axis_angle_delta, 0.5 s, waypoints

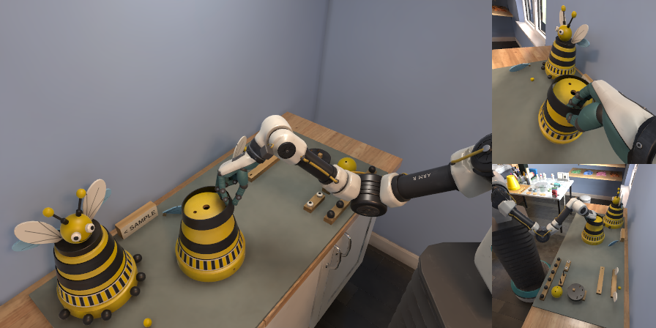R 578 -310 231, 8 35 -93, 99 -10 5, 3, tips 16 36 124, 24 53 126, 6 54 125, -10 43 56, -22 41 51. Base. Camera 523 390 928, 1 -77 -63, -100 -1 -1

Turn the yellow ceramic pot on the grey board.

position: 0.1 0.0 0.3; gripper: 2.7; thumb: -0.1 -0.9 0.0; index: -0.1 1.4 0.0; middle: 0.0 1.4 0.0; ring: 0.0 -0.2 0.8; little: 0.0 -0.1 0.5
base: 0.0 0.0 0.0
